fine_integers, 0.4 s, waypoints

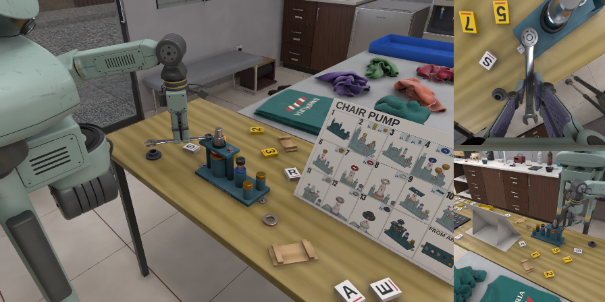R 549 99 136, -1 0 -100, -60 -80 1, 16. Base. Camera 83 -575 598, 58 61 -54, 71 -70 -2
54892,9928,13573,29766,-9852,-68,1578,0,0,0

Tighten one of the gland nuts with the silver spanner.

55402,10489,13476,29389,-11114,95,893,5,-5,2
